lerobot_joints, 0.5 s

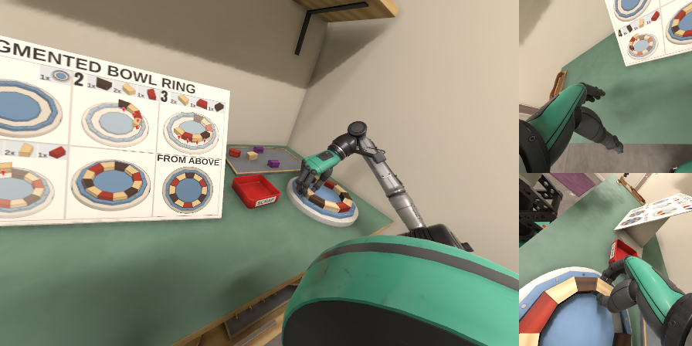R joints -37 65 85 89 115 -111 -76, 305 -566 43, 1 1 -100, 44 90 1, 21, tips 14 28 124, 23 65 125, 6 65 125, -10 43 55, -22 42 51. L joints 95 51 -41 137 73 -115 69, 433 148 124, 0 0 -100, -100 0 0, 96, tips 15 12 123, 21 -106 124, 4 -106 125, -13 -107 122, -28 -104 102. Torso joints 111. Base. Head -52 18. Camera 200 -74 314, 45 -75 -48, -75 -61 25
{"right_j1.pos": -37.0, "right_j2.pos": 65.4, "right_j3.pos": 84.5, "right_j4.pos": 88.7, "right_j5.pos": 115.2, "right_j6.pos": -111.5, "right_j7.pos": -75.6, "right_grip.pos": 22, "right_thumb_x.pos": 14.4, "right_thumb_y.pos": 28.4, "right_thumb_z.pos": 123.8, "right_index_x.pos": 23.4, "right_index_y.pos": 64.7, "right_index_z.pos": 124.8, "right_middle_x.pos": 6.2, "right_middle_y.pos": 64.9, "right_middle_z.pos": 125.0, "right_ring_x.pos": -9.7, "right_ring_y.pos": 42.9, "right_ring_z.pos": 55.5, "right_little_x.pos": -22.0, "right_little_y.pos": 42.3, "right_little_z.pos": 50.8, "left_j1.pos": 94.7, "left_j2.pos": 50.6, "left_j3.pos": -40.7, "left_j4.pos": 137.0, "left_j5.pos": 72.5, "left_j6.pos": -114.8, "left_j7.pos": 69.1, "left_grip.pos": 100, "left_thumb_x.pos": 15.1, "left_thumb_y.pos": 12.0, "left_thumb_z.pos": 123.1, "left_index_x.pos": 21.1, "left_index_y.pos": -105.7, "left_index_z.pos": 124.2, "left_middle_x.pos": 4.0, "left_middle_y.pos": -106.2, "left_middle_z.pos": 125.3, "left_ring_x.pos": -12.5, "left_ring_y.pos": -106.9, "left_ring_z.pos": 121.5, "left_little_x.pos": -28.1, "left_little_y.pos": -104.4, "left_little_z.pos": 102.2, "t1.pos": 111.3, "forward.pos": 0.0, "left.pos": 0.0, "turn_left.pos": 0.0, "pan.pos": -52.3, "tilt.pos": 18.1}

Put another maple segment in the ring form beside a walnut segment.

{"right_j1.pos": -36.7, "right_j2.pos": 66.0, "right_j3.pos": 85.2, "right_j4.pos": 88.4, "right_j5.pos": 115.4, "right_j6.pos": -112.3, "right_j7.pos": -74.9, "right_grip.pos": 27, "right_thumb_x.pos": 14.4, "right_thumb_y.pos": 26.9, "right_thumb_z.pos": 124.0, "right_index_x.pos": 23.7, "right_index_y.pos": 67.6, "right_index_z.pos": 125.2, "right_middle_x.pos": 6.2, "right_middle_y.pos": 67.9, "right_middle_z.pos": 125.3, "right_ring_x.pos": -9.9, "right_ring_y.pos": 42.7, "right_ring_z.pos": 55.6, "right_little_x.pos": -21.7, "right_little_y.pos": 42.3, "right_little_z.pos": 50.8, "left_j1.pos": 94.6, "left_j2.pos": 50.6, "left_j3.pos": -40.7, "left_j4.pos": 137.0, "left_j5.pos": 72.5, "left_j6.pos": -114.8, "left_j7.pos": 69.1, "left_grip.pos": 100, "left_thumb_x.pos": 15.1, "left_thumb_y.pos": 12.0, "left_thumb_z.pos": 123.1, "left_index_x.pos": 21.1, "left_index_y.pos": -105.7, "left_index_z.pos": 124.2, "left_middle_x.pos": 4.0, "left_middle_y.pos": -106.2, "left_middle_z.pos": 125.3, "left_ring_x.pos": -12.5, "left_ring_y.pos": -106.9, "left_ring_z.pos": 121.5, "left_little_x.pos": -28.1, "left_little_y.pos": -104.4, "left_little_z.pos": 102.2, "t1.pos": 111.3, "forward.pos": 0.0, "left.pos": 0.0, "turn_left.pos": 0.0, "pan.pos": -52.3, "tilt.pos": 18.1}
